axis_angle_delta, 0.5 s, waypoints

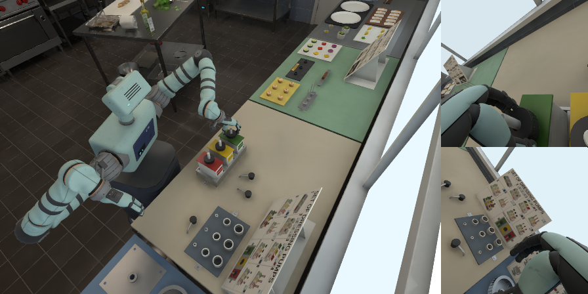R 337 -377 300, 0 0 -100, 100 -1 0, 57, tips 12 5 104, 20 74 105, 5 74 105. L 511 166 142, -1 0 -100, -85 -52 0, 42, tips 13 -11 105, 20 -65 105, 5 -66 105. Base. Camera 768 -604 1019, -25 59 -77, 95 31 -7

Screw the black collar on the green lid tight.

right position: 0.0 0.1 0.0; rotation: -0.78 0.56 -0.27 0.1; gripper: 5.7; thumb: -0.1 0.0 0.1; middle: 0.0 0.0 0.0
left position: -0.2 0.1 -0.1; rotation: -0.01 0.00 -1.00 61.8; gripper: 2.7; thumb: 0.0 -1.9 -0.3; index: -0.1 1.0 -0.2; middle: 0.0 1.0 -0.3
base: 0.0 0.0 0.0
